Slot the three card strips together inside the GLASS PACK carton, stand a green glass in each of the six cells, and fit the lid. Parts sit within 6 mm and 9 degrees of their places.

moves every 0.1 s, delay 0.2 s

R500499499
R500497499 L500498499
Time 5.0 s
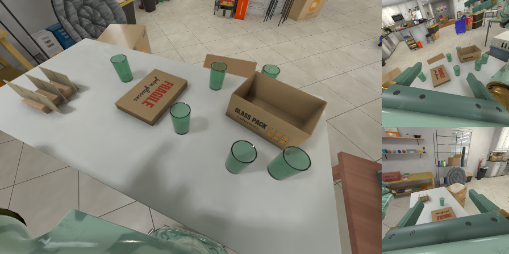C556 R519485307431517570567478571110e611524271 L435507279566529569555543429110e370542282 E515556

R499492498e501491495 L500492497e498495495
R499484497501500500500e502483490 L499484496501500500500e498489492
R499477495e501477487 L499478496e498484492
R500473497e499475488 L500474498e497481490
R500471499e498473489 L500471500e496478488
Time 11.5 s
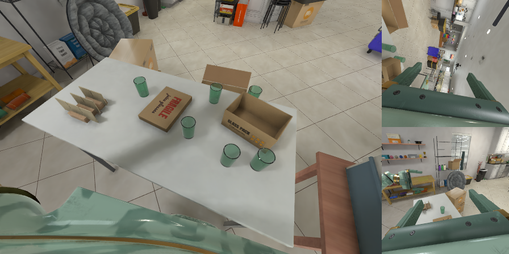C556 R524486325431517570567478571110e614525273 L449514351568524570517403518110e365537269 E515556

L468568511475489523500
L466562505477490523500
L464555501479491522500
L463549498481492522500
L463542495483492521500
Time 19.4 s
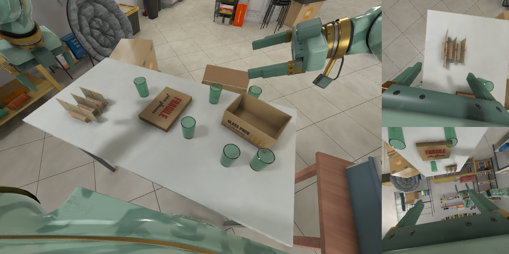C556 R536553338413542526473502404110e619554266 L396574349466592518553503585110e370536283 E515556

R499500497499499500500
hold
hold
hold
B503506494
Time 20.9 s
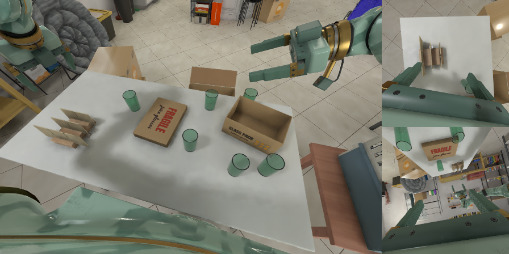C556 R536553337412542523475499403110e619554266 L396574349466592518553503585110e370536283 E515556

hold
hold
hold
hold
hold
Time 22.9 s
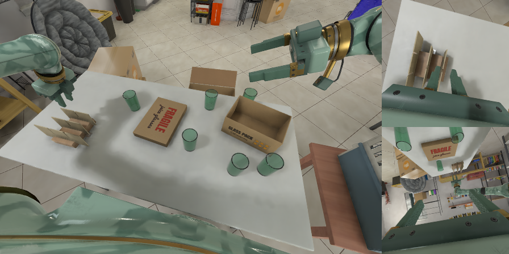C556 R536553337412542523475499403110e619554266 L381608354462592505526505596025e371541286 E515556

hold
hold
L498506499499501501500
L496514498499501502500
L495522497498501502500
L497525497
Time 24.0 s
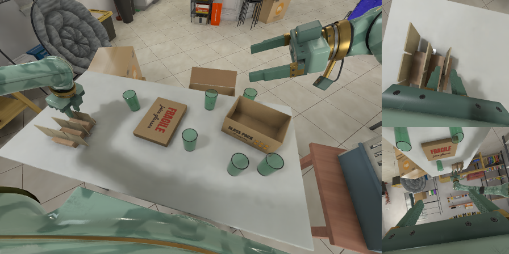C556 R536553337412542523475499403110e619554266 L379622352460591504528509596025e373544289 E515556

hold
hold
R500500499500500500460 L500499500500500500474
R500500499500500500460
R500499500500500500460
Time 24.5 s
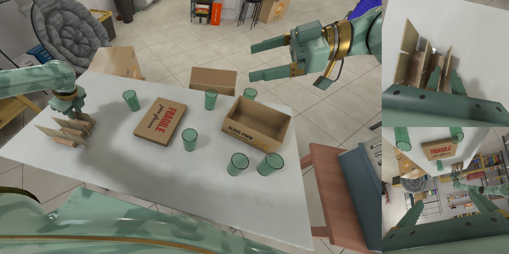C556 R536553337412542523475499403104e619554266 L379623352460591504528509596022e373544289 E515556

R500499500500500500462 L501499500
hold
L500498500
L500492501
L500485501
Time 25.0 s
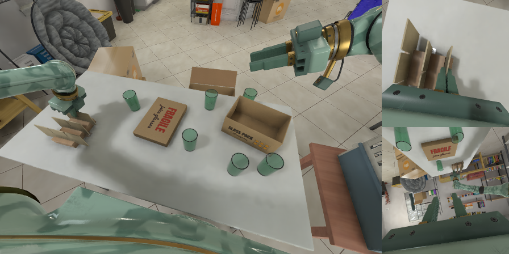C556 R536553337412542523475499403032e619554266 L379623352459591503528509596002e373544289 E515556

L500477501501500500500
L500471501
L501460501
L505454499499500498500
L521455498498499493500
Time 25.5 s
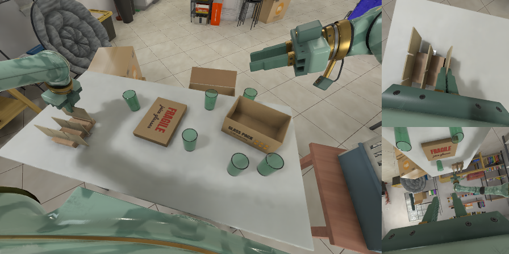C556 R536553337412542523475499403032e619554266 L379610353460591504528508596002e371541286 E515556

L539463496496499488500
L555473495495499484500e506493513
L564481494495499481500e508493515
L568486494494499478500e509494516
L569489493494499477500
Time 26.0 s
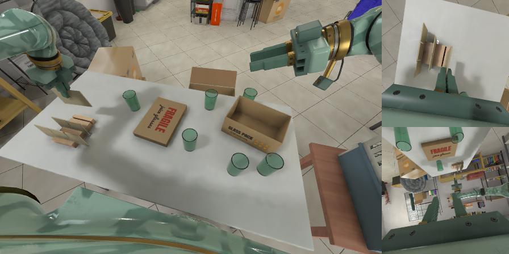C556 R536553337412542523475499403032e619554266 L396593352477597499528507596002e373538289 E515556

L570490493494499477500
L571489493494499478500
L571488493494499478500
L570487492494499477500
L569487492495499477500
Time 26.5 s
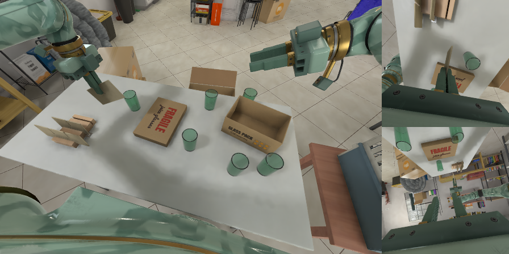C556 R536553337412542523475499403032e619554266 L435587348518598489528506596002e379537298 E515556

L569487493495499477500
L569486493495499477500e515504517
L569486494495499477500
L568485494495499478500
L568485494495499478500
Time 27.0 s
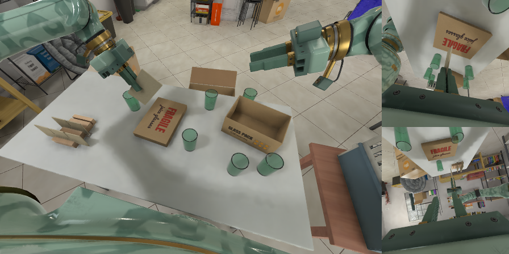C556 R536553337412542523475499403032e619554266 L467581345550584482529503596002e386539306 E515556

L568485494495499477500
L566485494495498477500
L560486494495498479500e526517516
L553487495496499482500
L541490496497499486500
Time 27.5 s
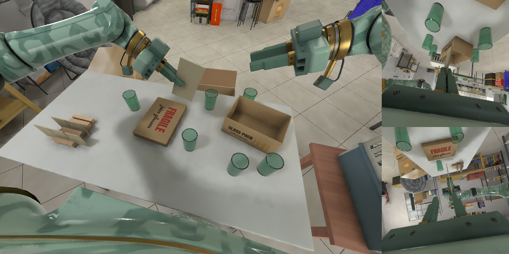C556 R536553337412542523475499403032e619554266 L504573341580555476528501596002e398547315 E515556

L528494497497499490500
L517496499498499494500
L510497499499499496500
hold
hold
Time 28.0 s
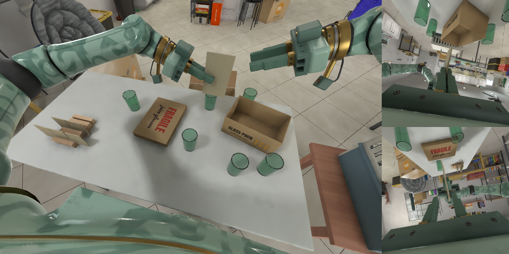C556 R536553337412542523475499403032e619554266 L518570340588540475527500596002e405553319 E515556

L500500499
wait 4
R500499499
hold
hold
R494504499
R488509500
R481514502
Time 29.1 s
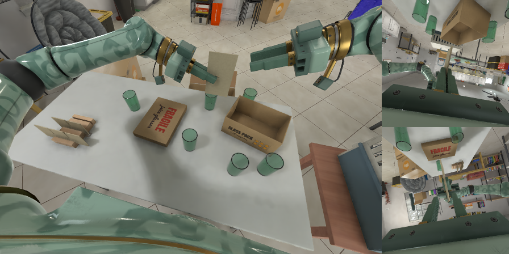C556 R536553337412542523475499403032e619555266 L518570340588540475527500596002e405553319 E515556

R478514503499500500500
R479512504
R483508503
R488505502
R493503501
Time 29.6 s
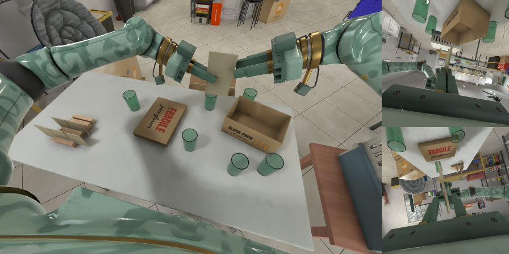C556 R525560338412542522475498403032e614558270 L518570340588540475527500596002e406553319 E515556

hold
R499500500
hold
hold
R500499499500500500468
hold
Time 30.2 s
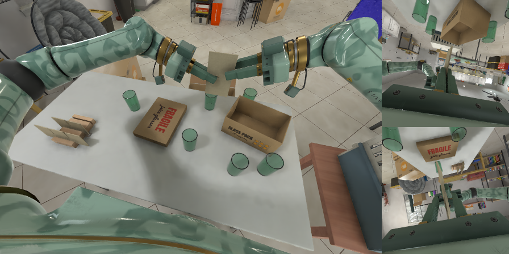C556 R523561339412542522475498403032e613559271 L518570340588540475527500596002e406553319 E515556

hold
hold
hold
hold
L500500500500500500524
L499500500
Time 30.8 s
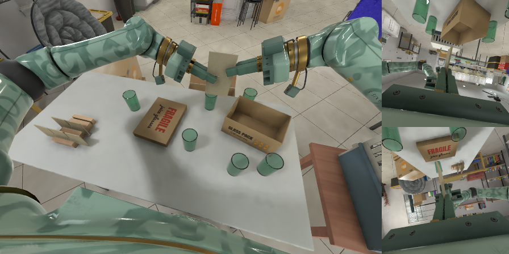C556 R523561339412543522475498403001e613559271 L518570340588540475527500596008e406553319 E515556

hold
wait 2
L499499500
L491499501
L480500503
L463502505500500502500
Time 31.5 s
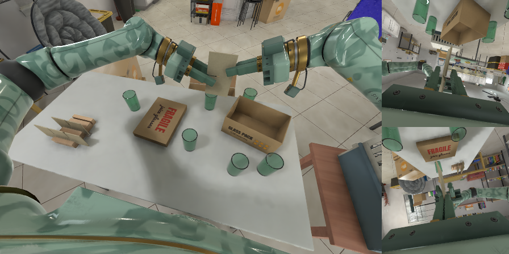C556 R523561339412542522475498403001e613559271 L518570340588540475527500596026e405553318 E515556

R500500499500499500500 L449504505500500504500e468492481
R505502498500498497500 L439507503501500505500e464489476
R512506495500495492500 L435510500501500507500e464489472
R522510491500492486500 L433513497501501509500e466488470
R530514488501489481500 L433514495501501509500
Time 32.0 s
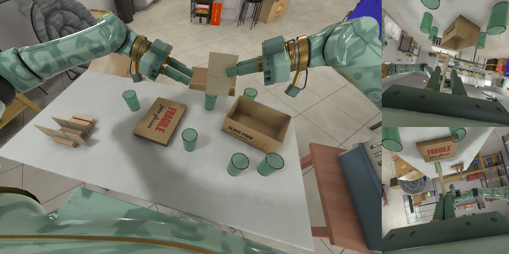C556 R526562338414547519478500402001e614557271 L491573342585546476527501596026e389550308 E515556

R536517487501487477500 L433515494501501510500
R540518486501485475500 L433515494502501510500
R542518486502485474500 L433515494502501510500
R543518486503485474500 L433515494501501510500
R544518487504485474500 L433515494501501511500
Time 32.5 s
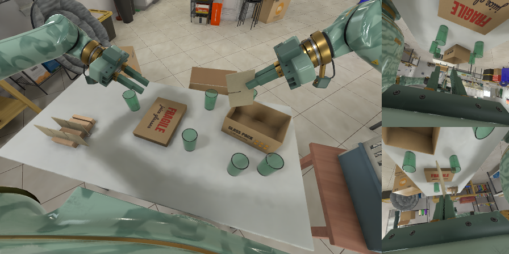C556 R542570332432573504499505400001e617547270 L459580340577559476527503596026e375544291 E515556

R544518487505485474500 L432515494501501511500
R544517488506486474500 L432515494502500511500
R545516488506486474500 L432515493502500511500
R545515489507486474500 L432515493501501511500
R545515490508485475500 L432515494501501510500
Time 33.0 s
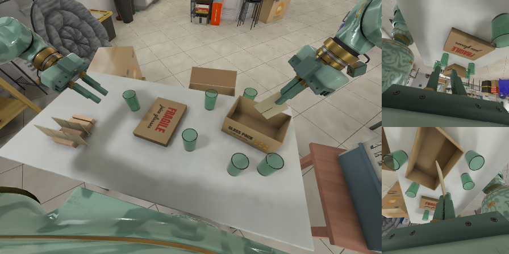C556 R567580325475597500531508405001e621541267 L421588337564573478527505596026e368539279 E515556

R544515490509485475500 L432516494502501510500
R543514490510485476500 L432515493502500511500
R541512491510486477500 L432515493501500511500
R538510493509487479500 L432517494501500511500
R529508495508490484500 L436521495502501511500
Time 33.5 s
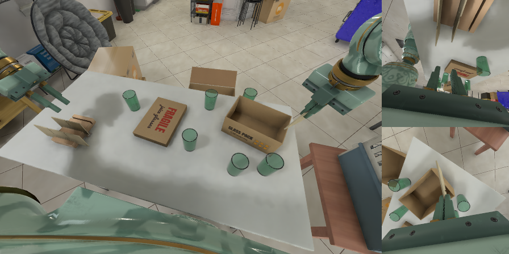C556 R587586321512598513555504416001e627543257 L390595334552583479527508596026e367537274 E515556

R520506496506493489500 L443524495502501510500
R512503497504496493500 L459524496501500507500
R507501498502498496500 L475523497500500505500
L488518499
L496511500
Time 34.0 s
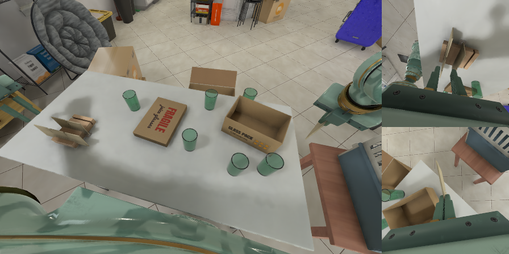C556 R599590319531591527567499425001e630546250 L362605332540589480526510596026e368540277 E515556

R500500500 L500505500
hold
hold
hold
L500506500
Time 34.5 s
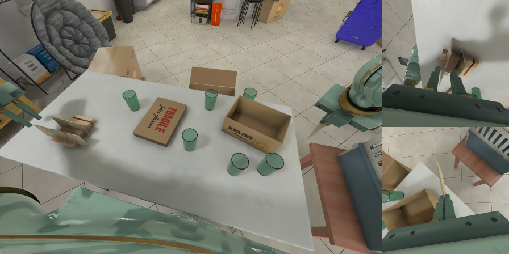C556 R600590319531591527567499425001e630546250 L361610332538590480527510596026e368540278 E515556

L501512500
L501518500500501500500
L500520499
L500519498
L499515498
L500510499
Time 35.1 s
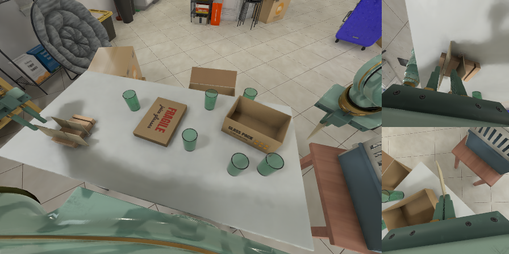C556 R600590319531591527567499425001e630546250 L361618331538590479528510596026e369543281 E515556

L500507499
hold
hold
hold
L500499500500500501474
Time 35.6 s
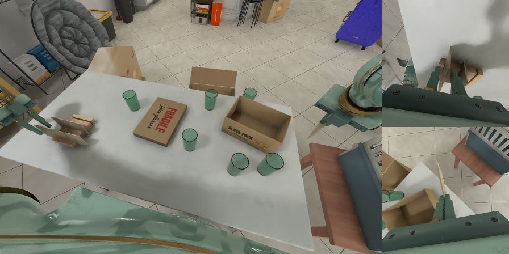C556 R600590319531591527567499425001e630546250 L361622331538590479528510596026e370545281 E515556

hold
L500498500
hold
hold
hold
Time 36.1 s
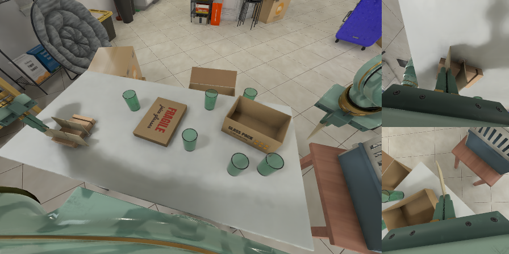C556 R600590319531591527567499425001e630546250 L361621331537590479527511596001e369544281 E515556

L501493500500500499500
L501485500
L500475500
L501468500500499499500
L503460500
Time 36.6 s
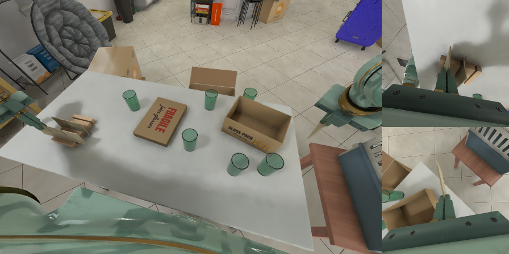C556 R600590319531591527567499425001e630546250 L361614331538590480527510596001e369542280 E515556

L509457500
L525462501
L543471502
L557481504500501499500
L563489505
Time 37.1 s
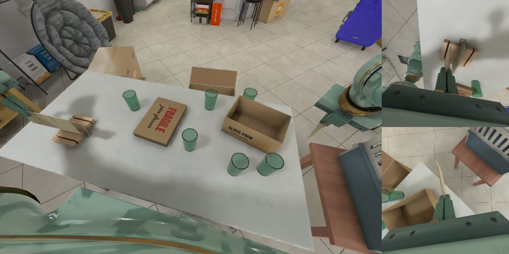C556 R600590319532591527567499425001e630546250 L373596333538591480526510596001e366536273 E515556

L566495505501501499500
R500500499500499500500 L566498504501501499500
L566499504
L566499505500501498500
L566499505501501498500
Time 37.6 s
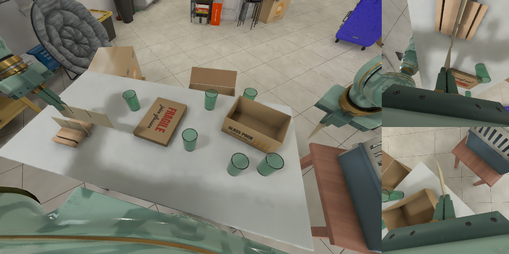C556 R600590319531591527567499426001e630546249 L403594335537591481528508596001e367536274 E515556

L566498505501501499500
R500499500 L566498504501501499500e514515531
L566498504501502499500e517514533
L565498504
L564498504
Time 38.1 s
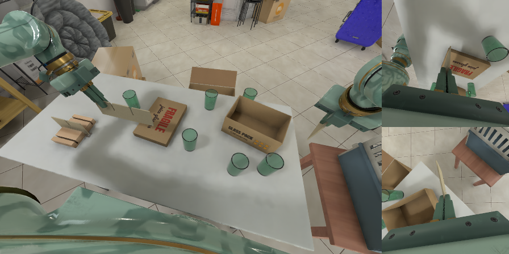C556 R600590319531591527567499426001e630546249 L437593338538591482530506595001e373543289 E515556

L564498505501501499500
L564498505
L565498504501501499500
L565498504501501499500
L565498504
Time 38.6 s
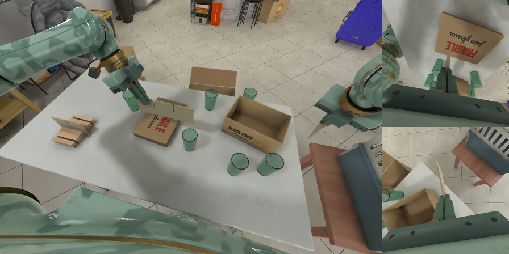C556 R600590319531591527567499426001e630546249 L471592340538591483532504595001e390551309 E515556

L564498504501501500500
L564498504502501499500
L564498505502501499500
L565499505
L565499505
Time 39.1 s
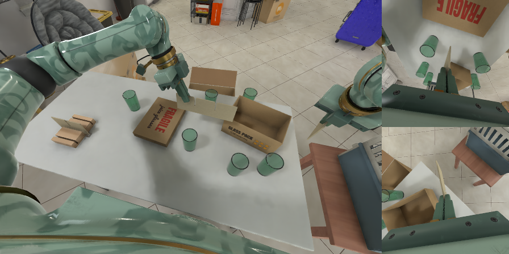C556 R600590319531591527567499426001e630546249 L504592342538591484534502594001e417553324 E515556

L565499505501501499500
L564499505502501499500
L561503504
L555506504502500499500
L541509504
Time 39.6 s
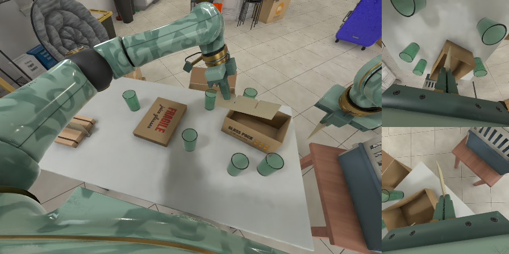C556 R600590319531591527567499426001e630546249 L540592344538591485536501593001e449552328 E515556

L526511503501500499500
L512511502
L504509501
hold
hold
